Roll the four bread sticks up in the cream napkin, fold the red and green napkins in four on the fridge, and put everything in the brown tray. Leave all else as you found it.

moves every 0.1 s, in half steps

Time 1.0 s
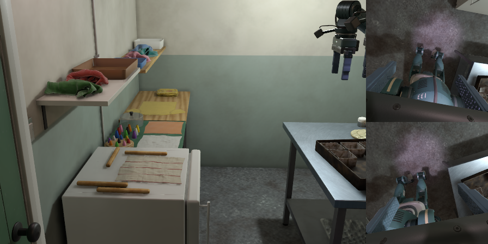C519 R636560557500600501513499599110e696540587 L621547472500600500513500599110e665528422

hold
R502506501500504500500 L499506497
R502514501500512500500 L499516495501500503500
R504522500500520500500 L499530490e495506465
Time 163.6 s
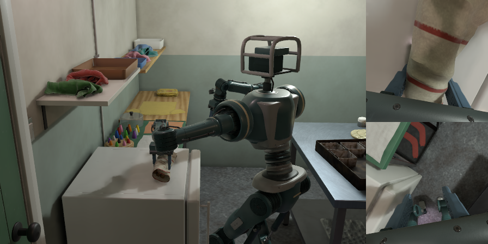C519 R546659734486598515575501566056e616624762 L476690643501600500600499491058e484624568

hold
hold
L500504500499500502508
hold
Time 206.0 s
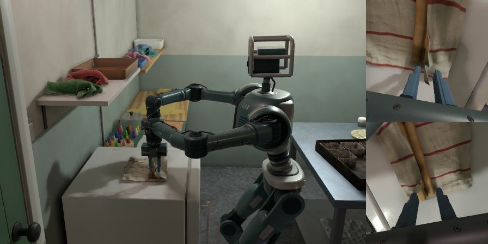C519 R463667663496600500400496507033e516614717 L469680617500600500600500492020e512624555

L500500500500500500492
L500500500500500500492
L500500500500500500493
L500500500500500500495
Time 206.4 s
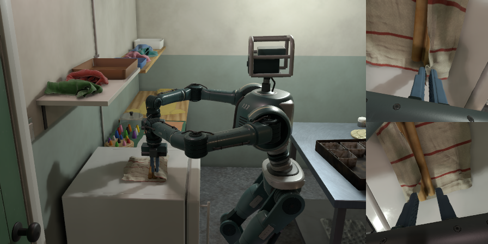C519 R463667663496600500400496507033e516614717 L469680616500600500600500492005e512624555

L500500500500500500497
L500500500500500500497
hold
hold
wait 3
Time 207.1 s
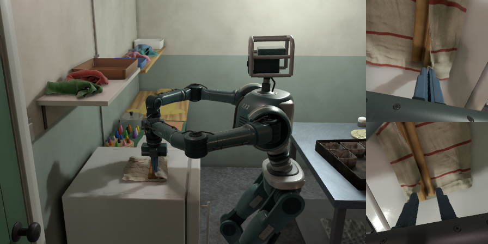C519 R463667663496600500400496507033e516614717 L469680616500600500600500492002e512624555

L504490500501500503500
L509478501500500507500
L516470500501500510500
L522470499500500512500
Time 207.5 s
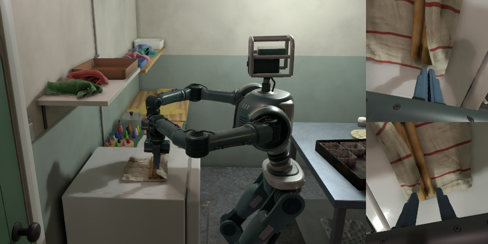C519 R463667663496600500400496507033e516614717 L472676617495600501600505492002e513622552

L524480498501500514500
L527490497501500519500e515484467
L531496495501500522500e515488467
L535496495502500524500
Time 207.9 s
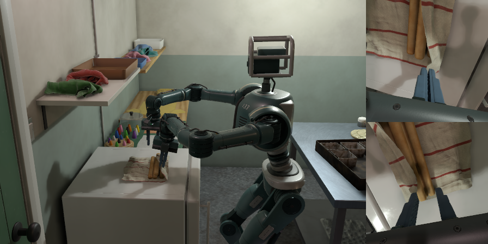C519 R463667663496600500400496507033e516614717 L478673616480598501598520492002e516619546

L535498495502500524500
L534500497502500524500
L532506498502500524500
L532512498502500524500
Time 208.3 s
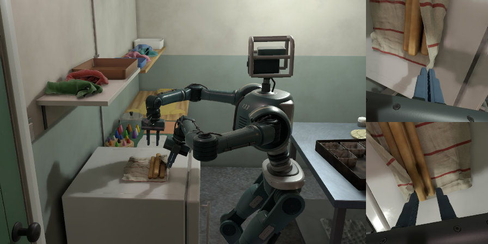C519 R463667663496600500400496507033e516614717 L485674615462592503592539493002e520620540

L524512498501500522500
L515508497501500514500
L508506498
hold
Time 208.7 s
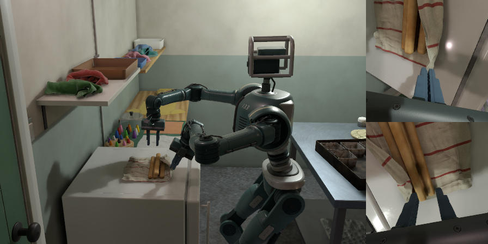C519 R463667663496600500400496507033e516614717 L488675615454589503588546493002e521622538

L499500502500500500500
hold
L500500500
hold
R504500493500500500496 L503500499501500503500
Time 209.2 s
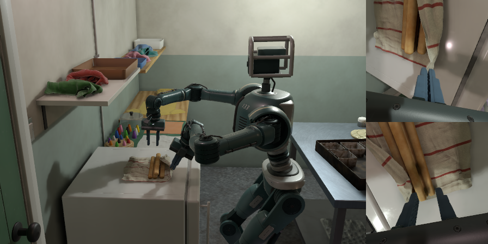C519 R463667663496600500400496507033e516614717 L488675615453588503588547493002e521622538

R509502480499500497500 L507500500500500507500
R516504465499500497492 L512504500501500510500
R518508453499500497500 L514506499502500513500
R521510448499500497493 L515508497501500514500
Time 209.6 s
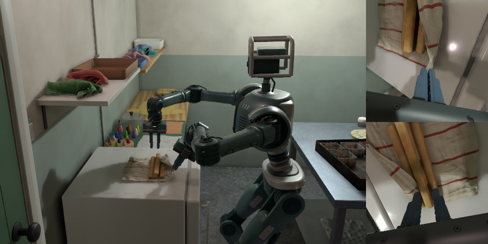C519 R466668655498600500400498507017e515615713 L491676615446584504584554494002e521623537

R522512446499500497500 L516510496500500516500
R522514446499500497495 L515510497500500516500
R522516446500500496500 L514510499502500517500
R522518446500500493500 L513512498502500517500
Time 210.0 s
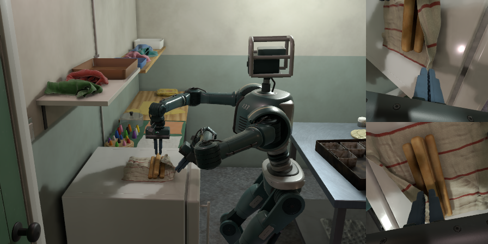C519 R471671643501600500400501507008e513617705 L494678614437577505577564494002e522626537

R521520448500500493500e496504456 L513514498501500519500
R519520456499500495497 L512514500500500516500
R512516468499500497500 L507510500502500513500
R507510481499500497500 L504506500
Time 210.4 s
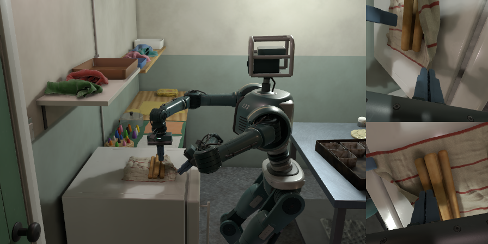C519 R474675635505600500400505507001e513619697 L496681614429570506570571495002e522630538

R503504490 L503502499501500503500
L500500500
hold
hold
R501506505
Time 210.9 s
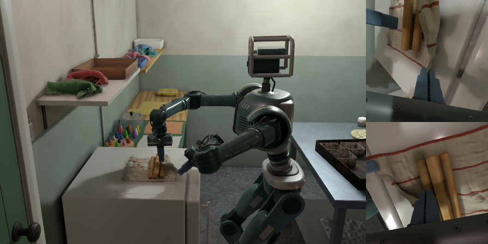C519 R475676634505600500400505507001e513619696 L496681614428569506569572495002e522631538

R503514511499500497500
R504522516500500493500
R504526521500500493500
R504530521500500493500
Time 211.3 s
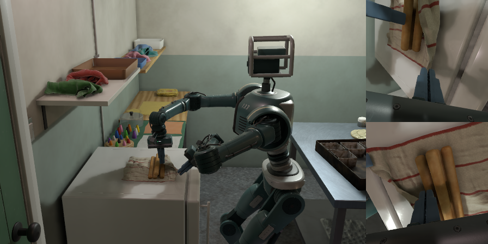C519 R475680637509600499401509507001e513622699 L496681614428570506569572495002e522631538

R503530523500500493500
R502524524500500493500
R504516525
R506508529
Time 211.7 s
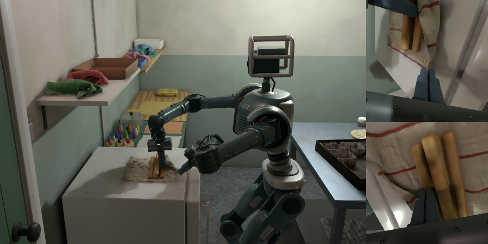C519 R476685642513599499401514507001e513625702 L496681614428570506569572495002e522631538

R506504534
R507502536
R508502535
R513502533500500504500
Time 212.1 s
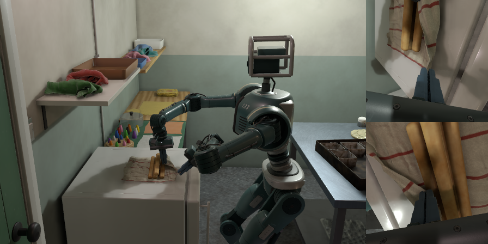C519 R478686650513599499401513507001e514626710 L496681614428570506569572495002e522631538

R517504531500500507500e508492542
R519506527502500508500
R519506527502500508500
R520508526501500510500
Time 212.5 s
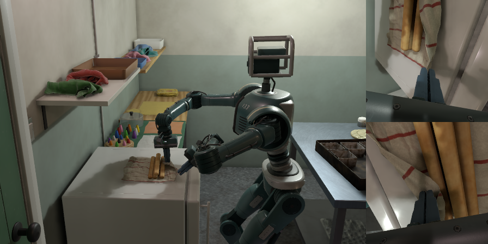C519 R481687656507600500401507507001e516625719 L496681614428570506569572495002e522631538

R520510526500500512500
R516510521499500509500
R511506513500500504500
R506504506501500503500
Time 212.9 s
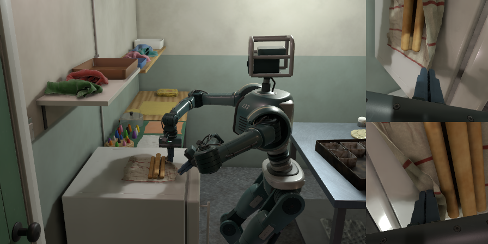C519 R485689660501600500400501507001e519625726 L496681614428570506569572495002e522631538

hold
hold
hold
R501486498
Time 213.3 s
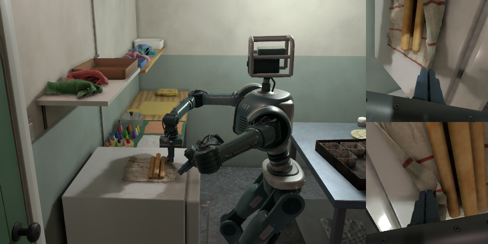C519 R485689661500600500400500507001e519625726 L496681614428570506569572495002e522631538

R501472498500500500507
R502462497
R500458493501500498509
R488454486500500496500
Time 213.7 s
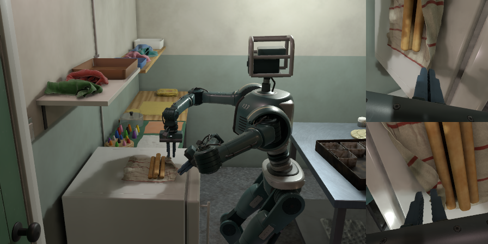C519 R485680659501600500400501507015e518622726 L496681614428569506569572495002e522631538

R473454479500500493509
R461464475499500490500
R452476472500500488505
R444494472500498488500
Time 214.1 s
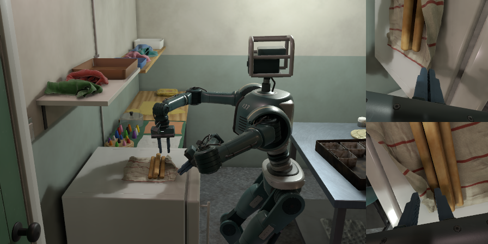C519 R476673654509600500401509507028e515619716 L496681614428569505569572495002e522631538

R439506474500496488505
R440514476500494488500
R439518478500494488504
R450520482501496491500
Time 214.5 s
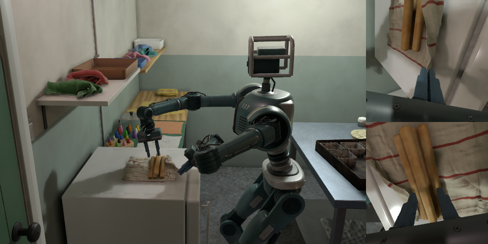C519 R463676649518598499402518503037e513621697 L496681614428570505569572495002e522631538

R463520488501496491500
R475522492500496493500
R486526496500498493500
R497524501
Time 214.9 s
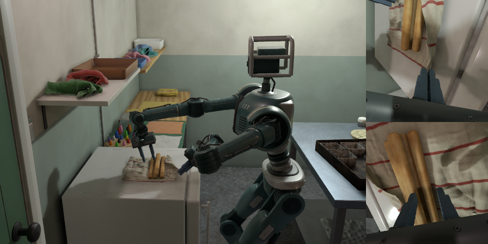C519 R459681647524597499403524501037e516623675 L496681614428570505569572495002e522631538

Re507504476
Re504500489
R497502501500500500500e507498481
hold
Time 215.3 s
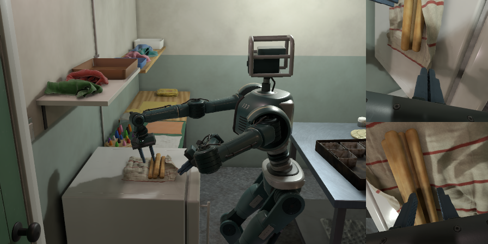C519 R459682647524597499403524501037e517624673 L496681614428569506569572495002e522631538

R501500498
hold
R499500502502500501500e497500510
R496502500501500505500
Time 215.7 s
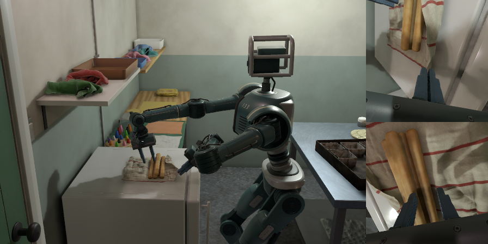C519 R459682647523597500403523501037e517624673 L496681614428570506569572495002e522631538

R495506501499500509500 L500500500
R496508502499500513500
R499510502500500516500
R497512501500500516500
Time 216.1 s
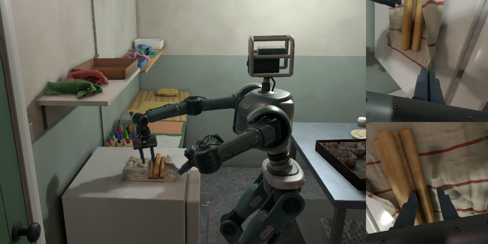C519 R458684648513599500401513501037e514624687 L496681614428570506569572495002e522631538

R496512500500500516500e498496543
R497512498499500513500
R498510499499500509500
R500512500500500504500
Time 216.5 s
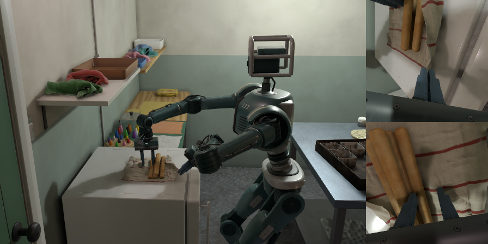C519 R458686648505600500400505501037e513624694 L496681614428570506569572495002e522631538

R500512500
R499508502
R499504502501500503500
R500504500
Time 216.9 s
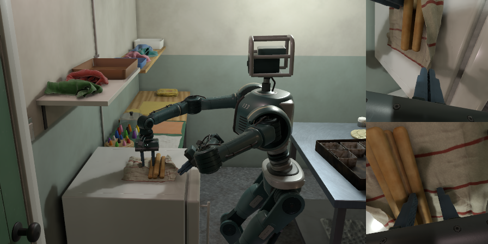C519 R458688648503600500400503501037e513625695 L496681614428569506569572495002e522631538

R500504500500500500500
hold
hold
R493504500
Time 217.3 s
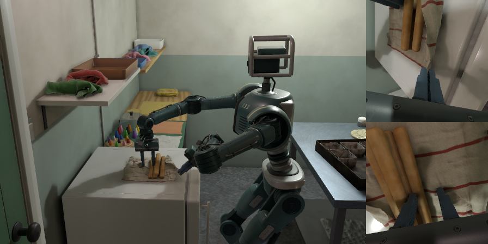C519 R458688648504600500400504501037e513625695 L496681614428569506569572495002e522631538

R487504502501500503500
R483504502
R481504501500500504500
R482504499
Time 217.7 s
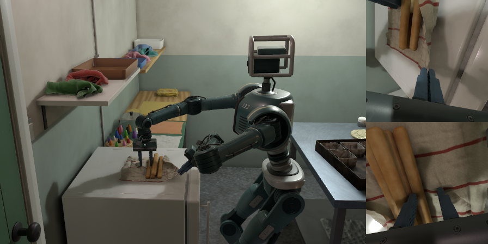C519 R454687648502600500400502501037e513625692 L496681614428569506569572495002e522631538

R486504501500500504500
R493498500
R498492499
R505490499
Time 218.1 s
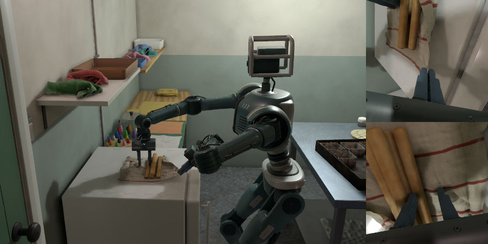C519 R453687648501600500400501501037e513625691 L496681614428570506569572495002e522631538

R513492501
R515496502
R514498499
hold
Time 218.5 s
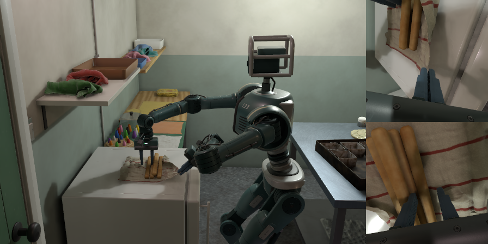C519 R456686648500600500400500501037e513624696 L496681614428570506569572495002e522631538

hold
hold
hold
R502492501
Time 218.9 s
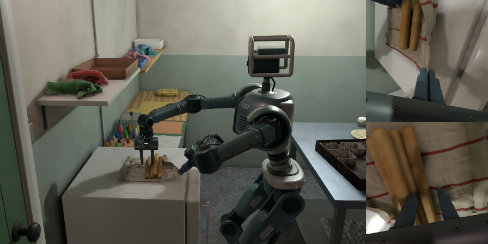C519 R456686648500600500400500501037e513624696 L496681614428570506569572495002e522631538

R502482501
R506478501
R513480501
R525484501
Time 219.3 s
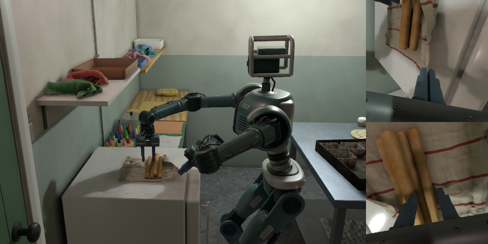C519 R458681648500600500400500501037e513622698 L496681614428570506569572495002e522631538

R533488499e501482531
R535494500e502486529
R532500500
R523508500500500500500
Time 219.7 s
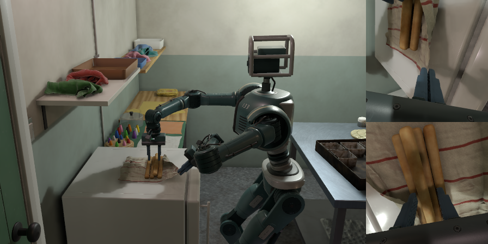C519 R466680648500600500400500501037e513620704 L496681614428570506569572495002e522631538

R512514500
R504510500
hold
hold
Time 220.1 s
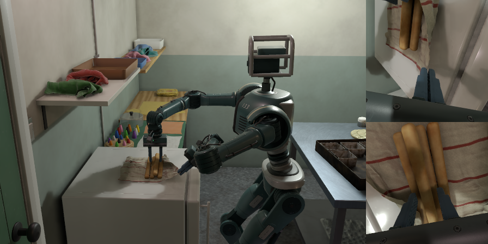C519 R467682648500600500400500501037e513621705 L496681614428570506569572495002e522631538

R501508498
R501514498500500500497
R501518498
R501518498
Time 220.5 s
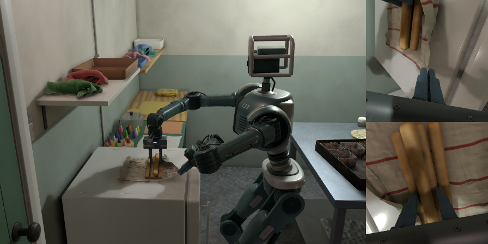C519 R467685648500600501400500501034e513622705 L496681614428570506569572495002e522631538

R501516498
R500512500
R500508500
R500506500
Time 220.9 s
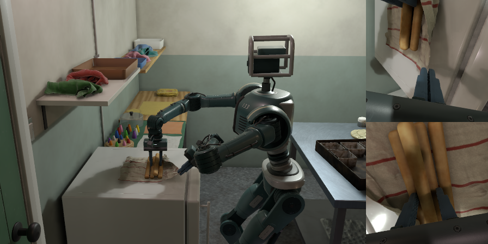C519 R467687647500600501400500501034e513624705 L496681614428570506569572495002e522631538

hold
hold
R500502500500500500497
R500502500500500500496
hold
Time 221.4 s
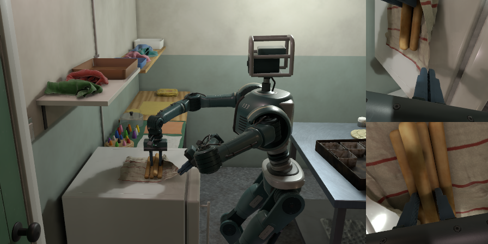C519 R467687647500600501400500501030e513624705 L496681614428569506569572495002e522631538

R500502500500500500497
hold
hold
hold
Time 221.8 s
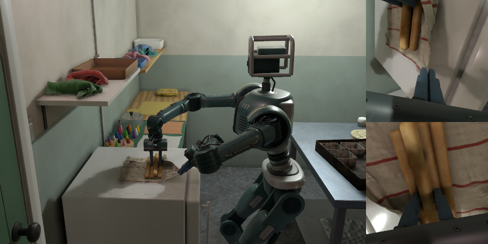C519 R467687647500600501400500501027e513624705 L496681614428569506569572495002e522631538

R500502500500500500497
R500502500500500500496
hold
hold
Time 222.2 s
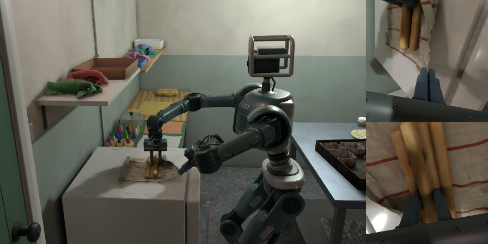C519 R467687647500600501400500501024e513624705 L496681614428569506569572495002e522631538

hold
R499500502
R499496502
R500492500
R498488499
